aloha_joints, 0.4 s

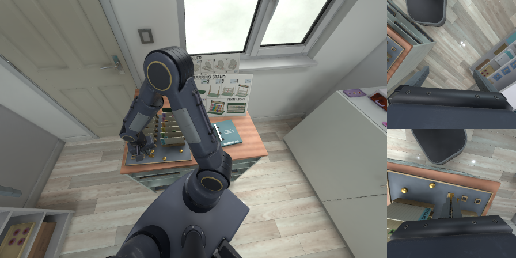R joints -23 38 -3 115 -29 37 68, 393 -81 111, 1 0 -100, 40 92 0, 3. L joints 3 19 -9 82 -17 75 -8, 471 359 300, 0 0 -100, 0 100 0, 110. Torso joints 574. Base. Head -46 56. Camera 22 -50 756, 39 -40 -83, -72 -69 0
[0.061, 0.331, -0.153, 1.437, -0.302, 1.317, -0.136, 1.00, -0.404, 0.670, -0.059, 2.001, -0.500, 0.651, 1.194, 0.03, 0.574, 0.000, 0.000, 0.000, -0.803, 0.975]

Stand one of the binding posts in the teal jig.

[0.060, 0.331, -0.153, 1.437, -0.303, 1.316, -0.135, 1.00, -0.310, 0.460, -0.108, 2.246, -0.556, 0.583, 1.081, 0.00, 0.574, 0.000, 0.000, 0.000, -0.802, 0.975]
